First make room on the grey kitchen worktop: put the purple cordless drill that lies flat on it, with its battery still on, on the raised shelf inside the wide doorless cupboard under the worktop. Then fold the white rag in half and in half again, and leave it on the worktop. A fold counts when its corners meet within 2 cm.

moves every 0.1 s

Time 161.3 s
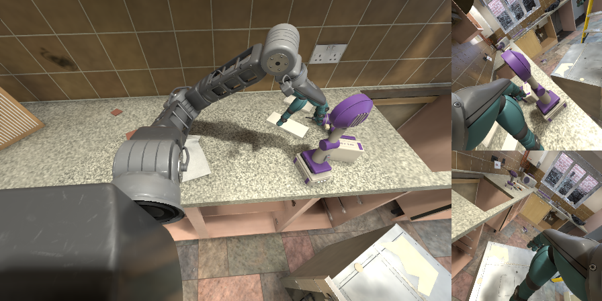C554 R622583242500600501600500508096t515488623i521606624m504606625r487607622e559561160 L556595343501600500400501491096t515512623i521394624m504394625r487393622e465603365 E586554

hold
hold
R500500501502500501500
R499501503505500502500
R499502504508501502500e500502494
R498503505511502503500e499501490
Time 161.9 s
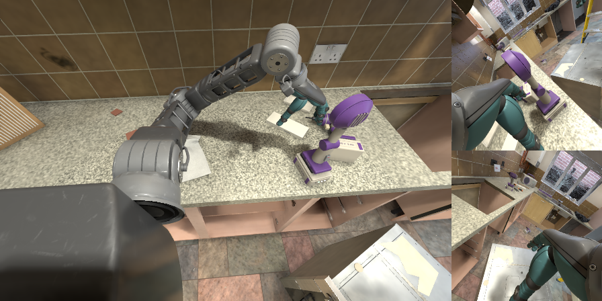C554 R621584244498600510600502508096t515488623i521606624m504606625r487607622e559562159 L556595343501600500400501491096t515512623i521394624m504394625r487393622e465603365 E586554

R496503507515502505500e499503487
R495501509519502507500e499505485
R494499510522503509500e498505483
R493496510524505511500e497507481
R491493510527506513500e497509480
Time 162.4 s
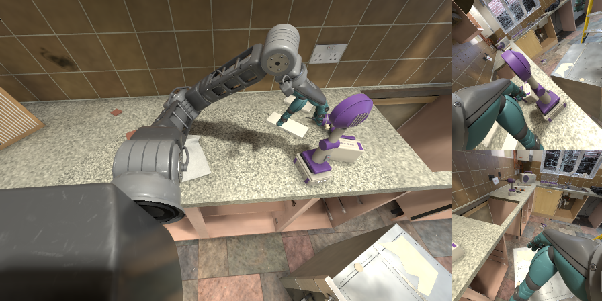C554 R617583251484587547599516504096t515488623i521606624m504606625r487607622e558565151 L556595343501600500400501491096t515512623i521394624m504394625r487393622e465603365 E586554

R490488510530507515500e496508478
R489483509533508518500e494508475
R488477506535509521500e492508473
R487473503536510524500e492509474
R486468500536510527500e490509473
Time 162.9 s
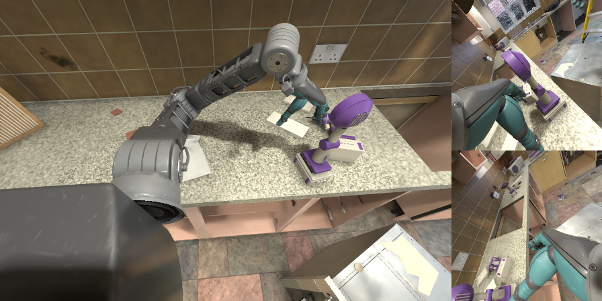C554 R610569256472532590586550510096t515488623i521606624m504606625r487607622e555569138 L556595343501600500400501491096t515512623i521394624m504394625r487393622e465603365 E586554

R486464496536509529500e490508475
R487465492536508532500e489509476
R488465489535507535500e489508478
R489467487534506537500e488508479 Le500500500
R489470485532505539500e489507480
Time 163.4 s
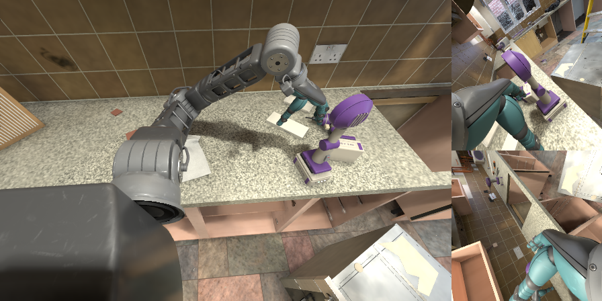C554 R604547250490456589545578543096t515488623i521606624m504606625r487607622e550573125 L556595343501600500400501491096t515512623i521394624m504394625r487393622e465603365 E586554

R491478483530504541500e488507480
R493483482529503542500e488506482
R496491481528503544500e488506483
R498497480526503545500
R500506479524504546500
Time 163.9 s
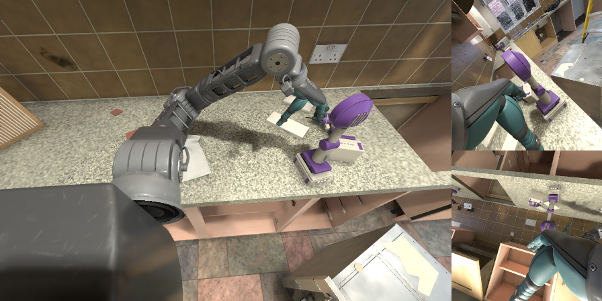C554 R604540238547433557488559580096t515488623i521606624m504606625r487607622e543575115 L556595343501600500400501491096t515512623i521394624m504394625r487393622e465603365 E586554

R501514479523504547500
R501523479522505548500
R500530478520506548500e485504485
R498534476519508548500
R496538474519510548500
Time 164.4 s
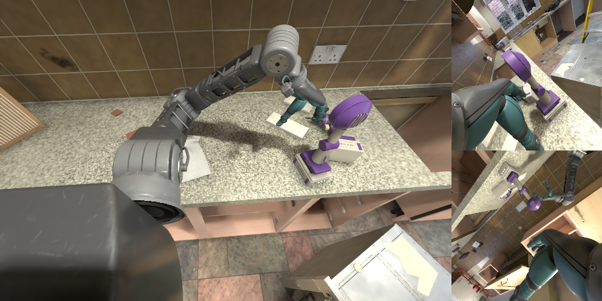C554 R606558225594484530470501595096t515488623i521606624m504606625r487607622e535578106 L556595343501600500400501491096t515512623i521394624m504394625r487393622e465603365 E586554

R493540472518513548500
R490539470517515547500
R487538468517517545500
R484537466516519543500
R480534465515521540500
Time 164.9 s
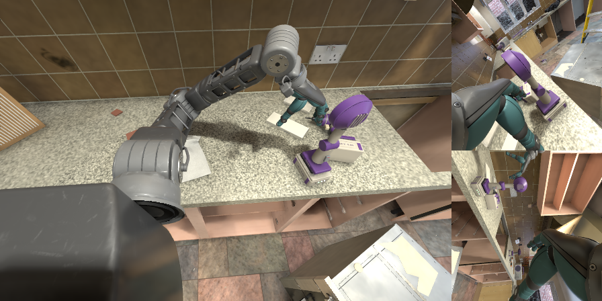C554 R599582207581558508518463591096t515488623i521606624m504606625r487607622e525578098 L556595343501600500400501491096t515512623i521394624m504394625r487393622e465603365 E586554

R477530465514523538500
R475526466513524535500
R474522468511523532500
R473519471509522528500
R473515474507521524500
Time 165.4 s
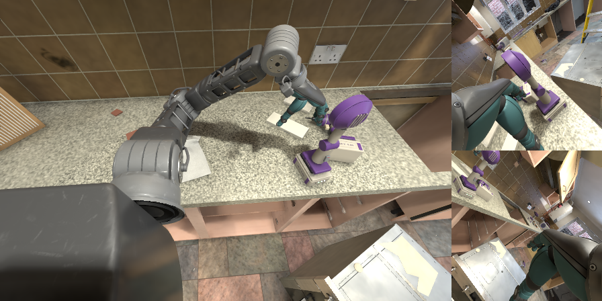C554 R585595190539592499569471567096t515488623i521606624m504606625r487607622e514576092 L556595343501600500400501491096t515512623i521394624m504394625r487393622e465603365 E586554

R474513478505519521500
R477510481504517518500
R479507484503515515500
R482506486502513513500
R486505489502510510500
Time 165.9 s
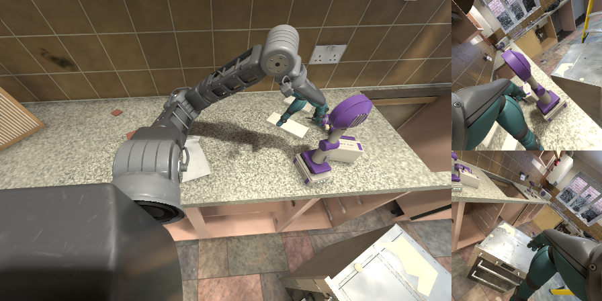C554 R571601179506600499592495538096t515488623i521606624m504606625r487607622e508574089 L556595343501600500400501491096t515512623i521394624m504394625r487393622e465603365 E586554

R490503493501507507500
R493501496500505505500
R497500498
R499500499
hold
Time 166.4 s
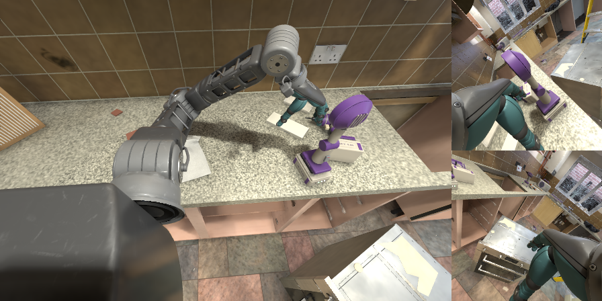C554 R568602177500600500594500533096t515488623i521606624m504606625r487607622e507574089 L556595343501600500400501491096t515512623i521394624m504394625r487393622e465603365 E586554

hold
hold
L507503513498500499500t500489501i500511501m500512500r500512500
L515507527496499498500
L522510537494499498500t500487501i500512500m500512500r500511500
L527512542493499497500t500495501i500501500m500501500r500505500
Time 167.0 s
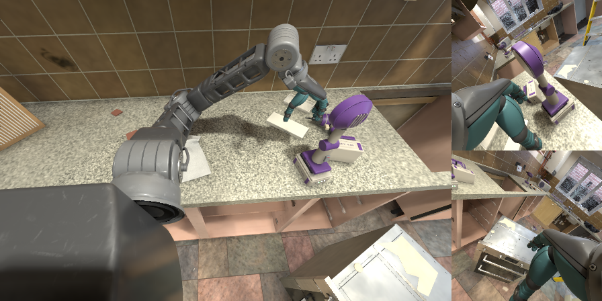C554 R568602177500600500594500533096t515488623i521606624m504606625r487607622e507574089 L562598352503600495400502490080t515501624i521406625m504406625r488405622e466605365 E586554

L530514543494500497500t500484501i500508501m500504500r500504500
L532515542495500497500t500495500i500504500m500502500
L535515539496501496500t500486499i500510500m500506500e510481507
L537515535497501496500t500506499i500498499m500501500e513476508
L536514528498502496500
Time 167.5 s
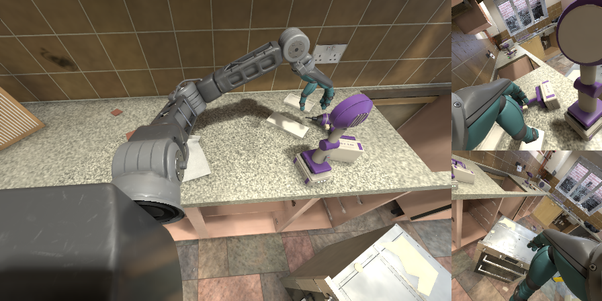C554 R568601177500600500594500533096t515488623i521606624m504606625r487607622e507574089 L578604372507599485401506491060t515487625i521415626m504410625r488409622e471597367 E586554

L534513521499502496500m500499500
L535513515501502497500
L541515507503504497500
L547516499505505496500t500501500
L548516487508506496500
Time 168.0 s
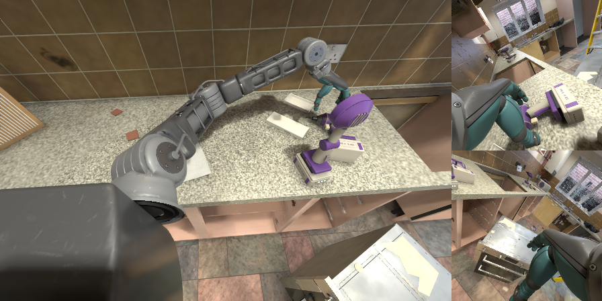C554 R568601177500600500594500533096t515488623i521606624m504606625r487607622e507574089 L601613382513598486401512497071t515496624i521410625m504410625r488409622e490598364 E586554

L544515479510507496500
L535512477509506496500
L524508480507504497500
L512504489
hold
